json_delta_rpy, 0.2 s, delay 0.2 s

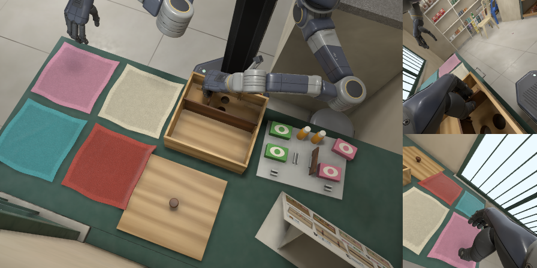R 439 -432 243, 0 0 -100, 100 0 0, 62, tips 15 8 125, 21 85 125, 4 86 125, -12 86 122, -28 89 109. L 385 5 113, -3 -7 -100, 12 99 -8, 0, tips 15 -38 123, 22 -54 126, 4 -52 125, -13 -49 122, -28 -50 110. Base. Camera 949 132 1130, -35 -9 -93, -40 91 7

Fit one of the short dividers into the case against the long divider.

{"left": {"position": {"x": -0.2, "y": 0.2, "z": -4.4}}}
